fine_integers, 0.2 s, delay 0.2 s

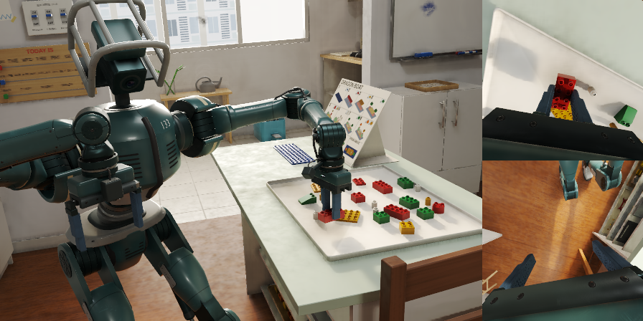R 343 -237 182, 0 0 -100, 0 100 0, 110. L 454 321 50, 1 0 -100, -95 30 -1, 31. Base. Camera 1091 -579 558, -70 65 -31, 69 72 -7
34270,-23693,18161,-4,-31408,-9,11000,45366,32145,5028,-18510,25339,-88,3062,0,0,0

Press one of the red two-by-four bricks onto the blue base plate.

34250,-23686,18202,-5,-31414,-1,11000,36135,40039,6376,-21198,23232,-87,51,-10,-3,-1
